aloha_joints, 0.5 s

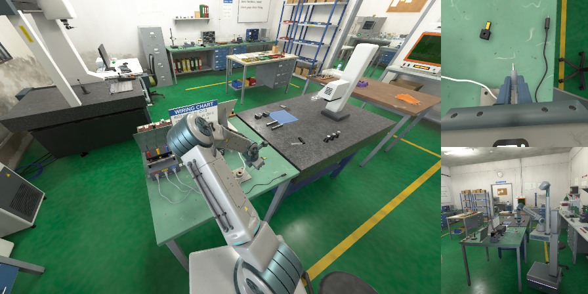R joints -37 51 -60 120 58 24 6, 527 -164 91, 18 -40 -90, -91 -42 1, 11. Torso joints 580. Base. Head -10 42. Camera 6 135 748, 73 -13 -67, -17 -98 0
[-0.637, 0.895, -1.054, 2.086, 1.019, 0.418, 0.103, 0.10, 0.580, 0.000, 0.000, 0.000, -0.174, 0.733]

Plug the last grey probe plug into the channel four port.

[-0.830, 0.781, -1.066, 2.070, 0.926, 0.419, -0.009, 0.00, 0.580, 0.000, 0.000, 0.000, -0.174, 0.733]
